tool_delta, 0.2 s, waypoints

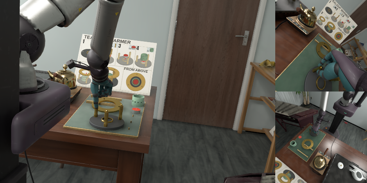R -115 413 1170, 1 100 2, 7 -2 100, 3, tips 13 33 125, 18 56 126, 7 45 69, -9 42 62, -22 40 56. Camera 1271, 3 28 96, 99 -11 0

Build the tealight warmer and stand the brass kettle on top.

R500500500500500500497t506507497i499496498m500500499r500500500l500500500
